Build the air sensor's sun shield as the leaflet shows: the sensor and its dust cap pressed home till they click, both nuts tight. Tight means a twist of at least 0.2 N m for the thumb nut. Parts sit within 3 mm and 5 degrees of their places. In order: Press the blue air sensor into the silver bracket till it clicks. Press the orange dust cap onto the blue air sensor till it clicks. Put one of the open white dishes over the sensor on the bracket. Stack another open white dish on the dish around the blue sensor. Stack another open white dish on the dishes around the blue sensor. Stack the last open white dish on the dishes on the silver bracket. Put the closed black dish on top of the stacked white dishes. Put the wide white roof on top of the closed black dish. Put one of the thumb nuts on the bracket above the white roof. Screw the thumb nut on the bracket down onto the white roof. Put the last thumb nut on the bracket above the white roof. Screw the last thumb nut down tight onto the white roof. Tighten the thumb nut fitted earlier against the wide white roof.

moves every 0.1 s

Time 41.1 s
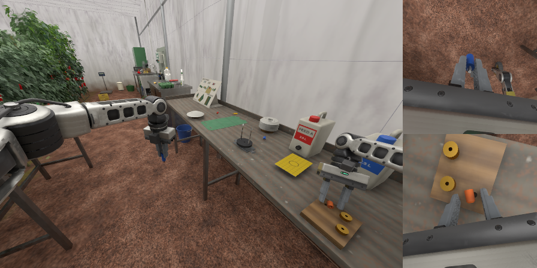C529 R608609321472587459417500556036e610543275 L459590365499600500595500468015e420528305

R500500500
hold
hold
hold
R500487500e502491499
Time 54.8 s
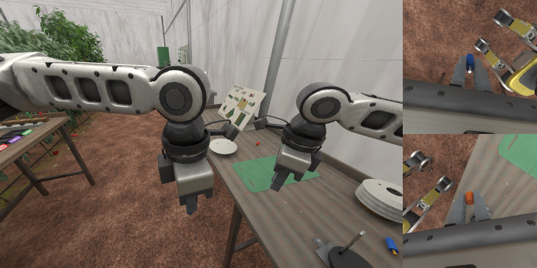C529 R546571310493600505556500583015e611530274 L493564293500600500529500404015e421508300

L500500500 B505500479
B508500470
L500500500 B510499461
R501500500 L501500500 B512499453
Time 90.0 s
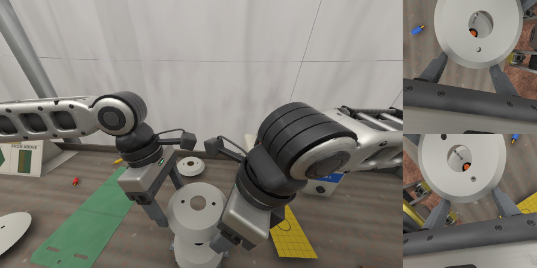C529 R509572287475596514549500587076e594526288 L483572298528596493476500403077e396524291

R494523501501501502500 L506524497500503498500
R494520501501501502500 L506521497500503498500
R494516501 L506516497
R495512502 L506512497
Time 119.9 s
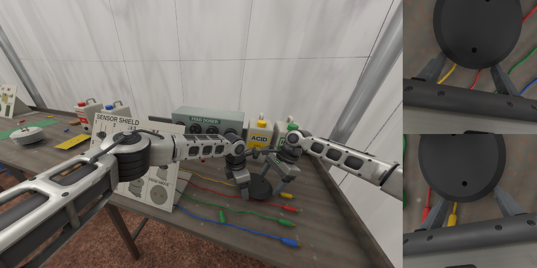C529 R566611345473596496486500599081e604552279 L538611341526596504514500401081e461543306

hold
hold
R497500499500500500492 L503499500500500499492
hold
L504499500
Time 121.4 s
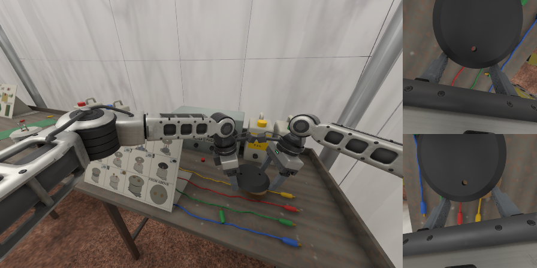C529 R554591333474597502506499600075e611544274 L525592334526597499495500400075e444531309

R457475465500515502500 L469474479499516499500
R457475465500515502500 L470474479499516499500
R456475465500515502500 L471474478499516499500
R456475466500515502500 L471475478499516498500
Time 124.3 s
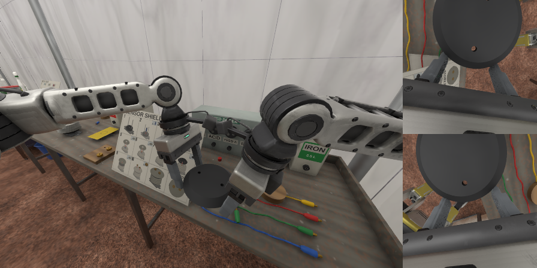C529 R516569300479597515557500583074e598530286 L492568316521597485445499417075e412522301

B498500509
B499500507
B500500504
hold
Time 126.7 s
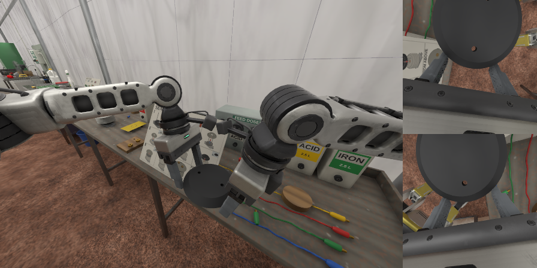C529 R516569300479597515556500583074e598530286 L492568316521597485445499417075e412522301

B497500517
B497500517
B496500518
B496500518
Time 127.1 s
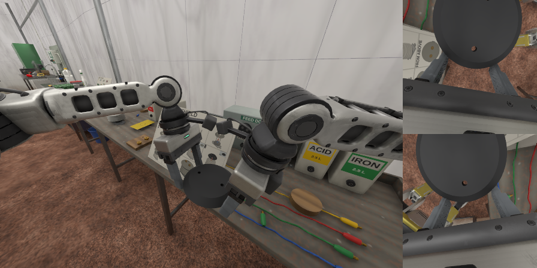C529 R516569300479597515556500583074e598530286 L492568316521597485445499417075e412522301

B496500518
B497499518
B497499518
B496500518
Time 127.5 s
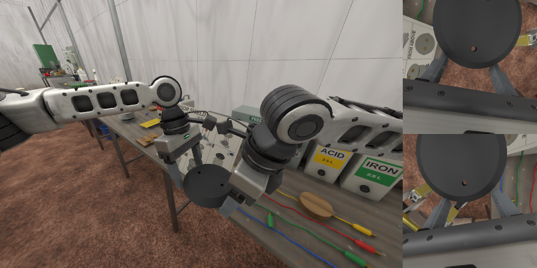C529 R516569300479597515557500583074e598530286 L492568316521597485445499417075e412522301

B496500518
B496500518
B497500518
B497500518
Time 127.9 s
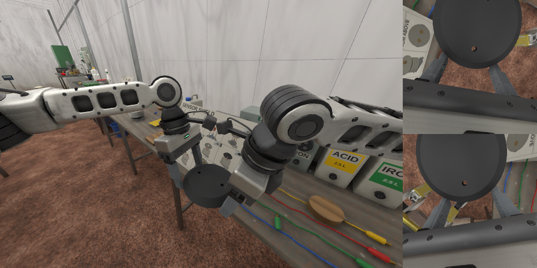C529 R516569300479597515556500583074e598530286 L492568316521597485445499417075e412522301

B497500517
B497500517
B497500516
B497500516
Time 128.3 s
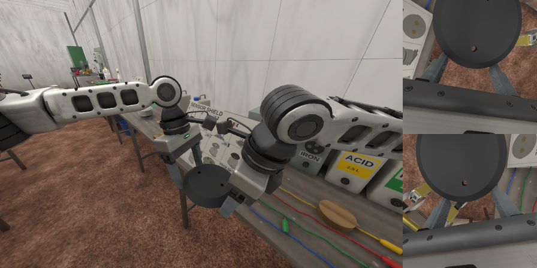C529 R516569300479597515556500583074e598530286 L492568316521597485445499417075e412522301

B497500515
B497500514
B497500513
B497500513
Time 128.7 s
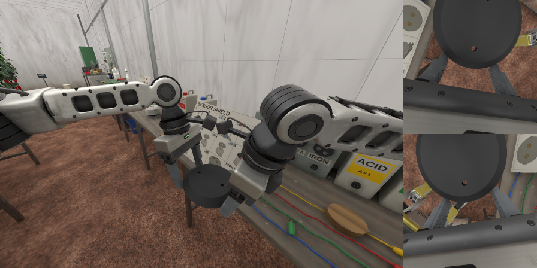C529 R516569300479597515557500583074e598530286 L492568316521597485445499417075e412522301

B498500512
B498500512
B498500511
B498500510
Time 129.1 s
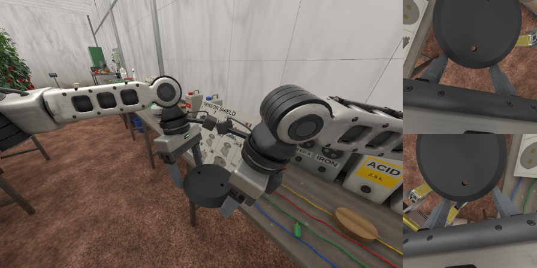C529 R516569300479597515556500583074e598530286 L492568316521597485445499417075e412522301

B498500508
B498500507
B499500507
B499500506
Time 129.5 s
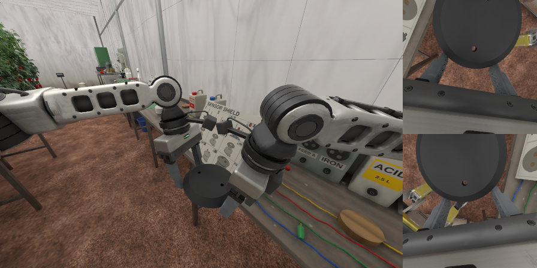C529 R516569300479597515556500583074e598530286 L492568316521597485445499417075e412522301

B499500505
B499500503
B500500502
hold
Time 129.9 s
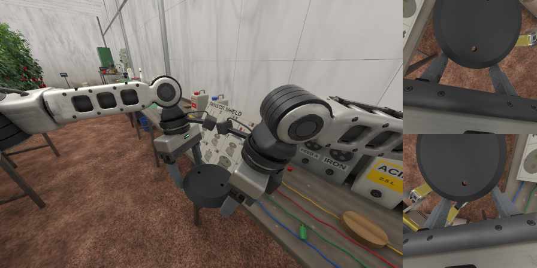C529 R516569300479597515557500583074e598530286 L492568316521597485445499417075e412522301

B500500501
B499500502
B499500505
B498500508
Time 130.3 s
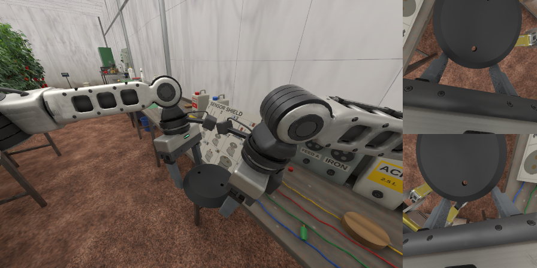C529 R516569300479597515556500583074e598530286 L492568316521597485445499417075e412522301

B498500510
B498500512
B498500513
B497500515
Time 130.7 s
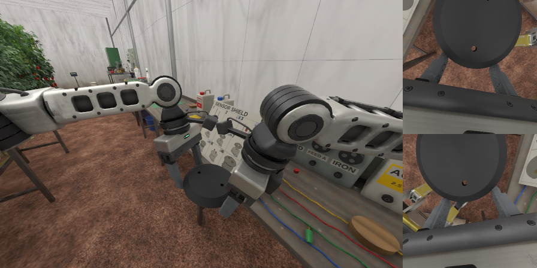C529 R516569300479597515556500583074e598530286 L492568316521597485445499417075e412522301

B496500516
B496500517
B497500517
B497500517
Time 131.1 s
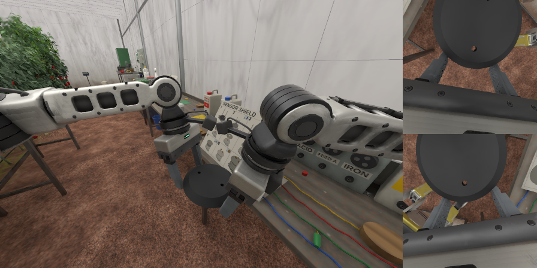C529 R516569300479597515557500583074e598530286 L492568316521597485445499417075e412522301

B497500516
B497500514
B498500512
B498500511
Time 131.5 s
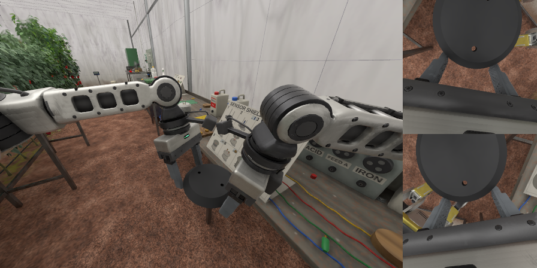C529 R516569300479597515557500583074e598530286 L492568316521597485445499417075e412522301

B498500509
B499500506
hold
L505500497
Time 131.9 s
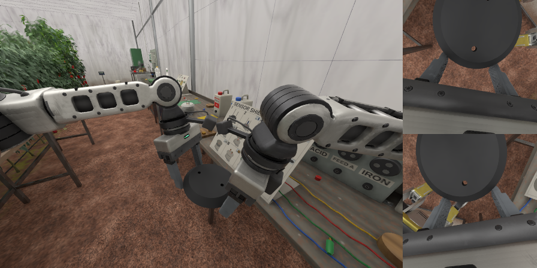C529 R516569300479597515557500583074e598530286 L492568316521597485445499417075e412522301

B500500501
B499500502
B499500503
B499500504
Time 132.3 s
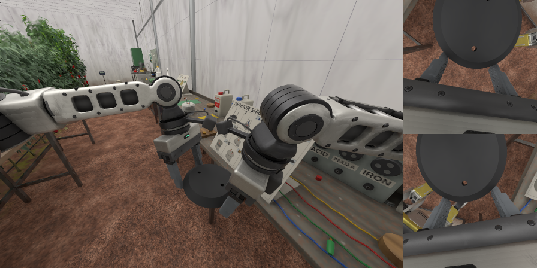C529 R516569300479597515556500583074e598530286 L492568316521597485445499417075e412522301

B499500506
B499500507
B499500507
B498500508
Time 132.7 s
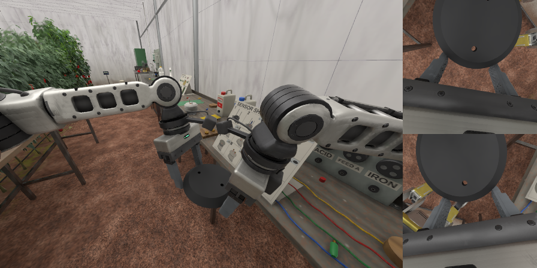C529 R516569300479597515556500583074e598530286 L492568316521597485445499417075e412522301

B498500509
B498500510
B498500511
B498500512
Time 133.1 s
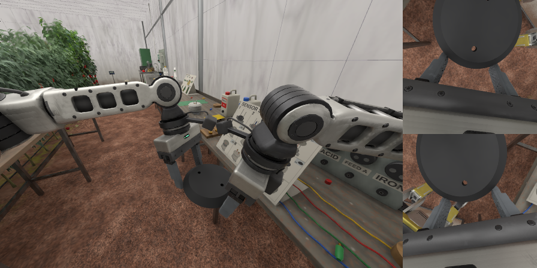C529 R516569300479597515556500583074e598530286 L492568316521597485445499417075e412522301

B497500513
B497500513
B497500514
B497500515
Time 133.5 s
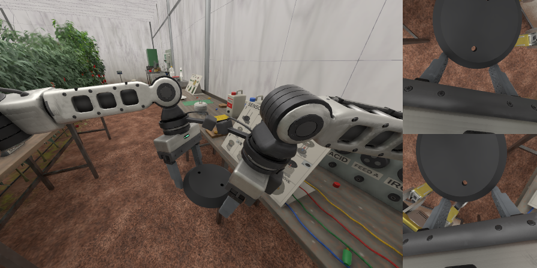C529 R516569300479597515556500583074e598530286 L492568316521597485445499417075e412522301

B497500516
B497500516
B497500516
B497500517
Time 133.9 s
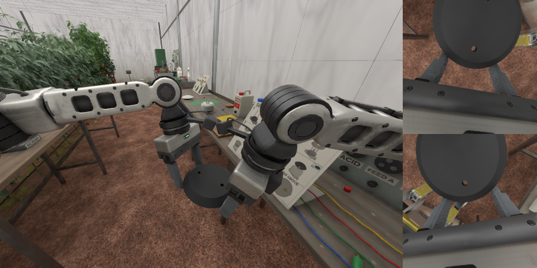C529 R516569300479597515556500583074e598530286 L492568316521597485445499417075e412522301

B497500517
B496500518
B496500518
B496499518
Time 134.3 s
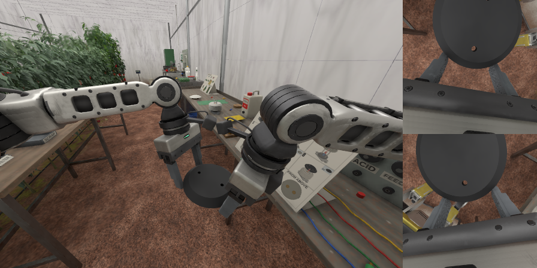C529 R516569300479597515556500583074e598530286 L492568316521597485445499417075e412522301

B497499518
B497500518
B497500518
B496500518
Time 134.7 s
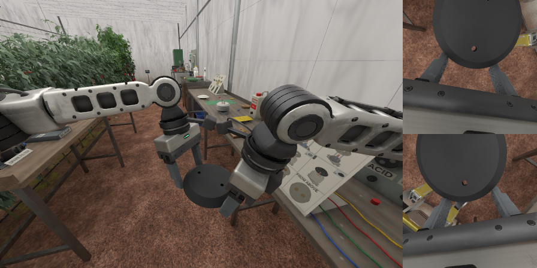C529 R516569300479597515556500583074e598530286 L492568316521597485445499417075e412522301

B496500518
B496500518
B497500518
B497500517
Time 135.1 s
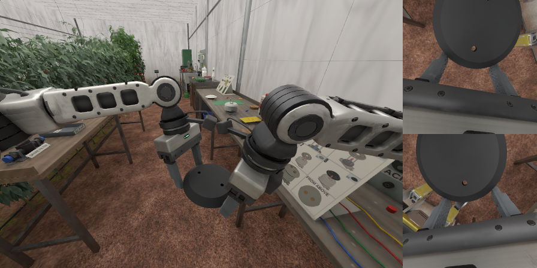C529 R516569300479597515556500583074e598530286 L492568316521597485445499417075e412522301

B497500517
B497500516
B497500516
B497500515
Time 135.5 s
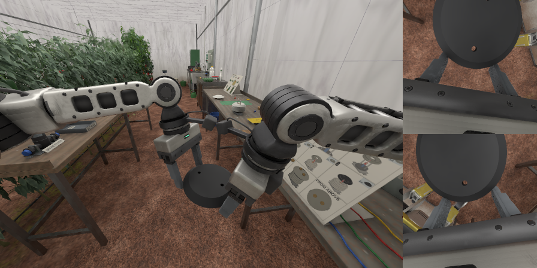C529 R516569300479597515556500583074e598530286 L492568316521597485445499417075e412522301

B497500515
B497500514
B497500514
B497500513
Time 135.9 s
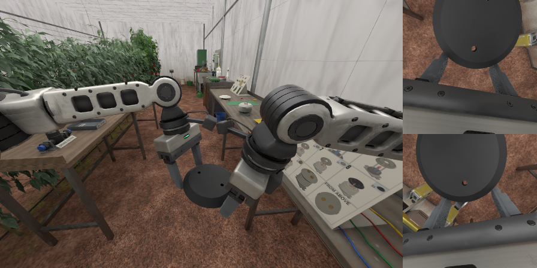C529 R516569300479597515556500583074e598530286 L492568316521597485445499417075e412522301

B498500512
B498500511
B498500510
B498500509
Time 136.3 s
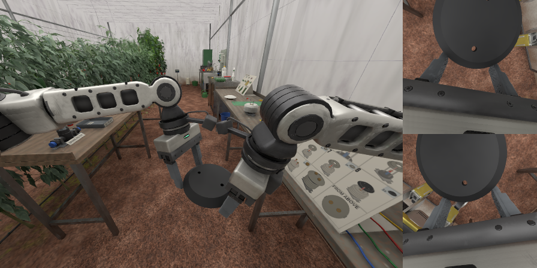C529 R516569300479597515556500583074e598530286 L492568316521597485445499417075e412522301

B498500508
B499500507
B499500506
B499500505
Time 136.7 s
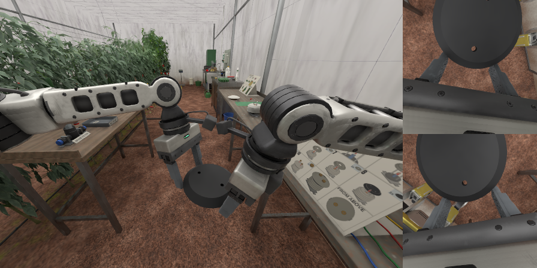C529 R516569300479597515556500583074e598530286 L492568316521597485445499417075e412522301

B499500505
hold
B500500502
hold
